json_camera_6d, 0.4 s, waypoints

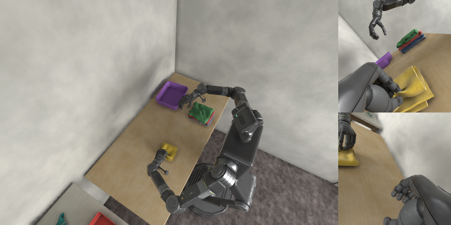R 135 -42 1498, -16 63 76, -95 11 -29, 45, tips 15 17 124, 21 76 125, 4 76 125, -13 77 122, -27 79 109. L -26 339 1428, 23 12 97, -36 93 -4, 0, tips 15 -34 124, 22 -48 125, 2 -48 126, -12 -47 121, -28 -49 109. Base. Camera 1383, 0 -60 -80
{"right": {"position": [0.135, -0.042, 1.498], "rotation": [0.271, 0.768, -0.580, -0.949, 0.113, -0.294], "gripper": 0.045, "thumb": [0.015, 0.017, 0.124], "index": [0.021, 0.076, 0.125], "middle": [0.004, 0.076, 0.125], "ring": [-0.013, 0.077, 0.122], "little": [-0.027, 0.079, 0.109]}, "left": {"position": [-0.026, 0.339, 1.428], "rotation": [0.906, 0.337, -0.257, -0.357, 0.933, -0.036], "gripper": 0.000, "thumb": [0.015, -0.034, 0.124], "index": [0.022, -0.048, 0.125], "middle": [0.002, -0.048, 0.126], "ring": [-0.012, -0.047, 0.121], "little": [-0.028, -0.049, 0.109]}, "base": [0.000, 0.000, 0.000]}

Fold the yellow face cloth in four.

{"right": {"position": [0.135, -0.042, 1.498], "rotation": [0.271, 0.768, -0.580, -0.949, 0.113, -0.295], "gripper": 0.045, "thumb": [0.015, 0.016, 0.124], "index": [0.021, 0.076, 0.125], "middle": [0.004, 0.077, 0.125], "ring": [-0.013, 0.077, 0.122], "little": [-0.027, 0.079, 0.109]}, "left": {"position": [-0.026, 0.340, 1.426], "rotation": [0.910, 0.334, -0.248, -0.364, 0.927, -0.086], "gripper": 0.000, "thumb": [0.017, -0.057, 0.116], "index": [0.020, -0.039, 0.121], "middle": [0.004, -0.044, 0.123], "ring": [-0.012, -0.052, 0.122], "little": [-0.029, -0.053, 0.109]}, "base": [0.000, 0.000, 0.000]}
